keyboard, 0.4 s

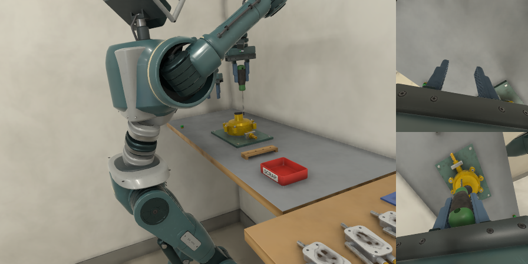R 160 127 1096, -1 100 1, -99 -1 -13, 33. L 57 245 1456, 0 100 0, 84 0 -54, 50. Base. Camera 380, -3 29 96, 99 11 0

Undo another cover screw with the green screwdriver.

R> d16 f2 w6 e48 l1 x33
